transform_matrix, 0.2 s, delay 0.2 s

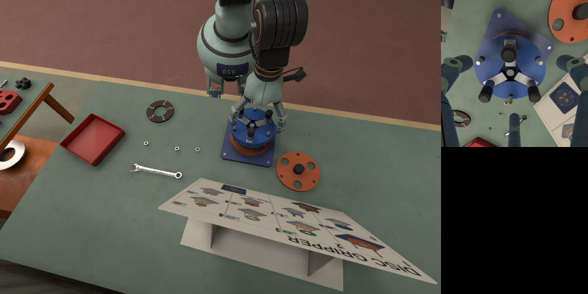R 458 48 154, 0 0 -100, 98 -21 0, 122, tips 0 -68 147, 60 34 147, -60 35 147. Base. Camera 806 -47 614, -48 -2 -88, 1 100 -2
matrix: 0.214 0.977 0.001 0.458 0.977 -0.214 -0.002 0.048 -0.002 0.001 -1.000 0.154; gripper: 0.122; thumb: 0.000 -0.068 0.147; index: 0.060 0.034 0.147; middle: -0.060 0.035 0.147
base: 0.000 0.000 0.000

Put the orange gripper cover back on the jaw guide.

matrix: 0.215 0.977 0.000 0.473 0.977 -0.215 -0.002 0.066 -0.002 0.001 -1.000 0.169; gripper: 0.093; thumb: 0.000 -0.059 0.147; index: 0.043 0.024 0.147; middle: -0.043 0.025 0.147
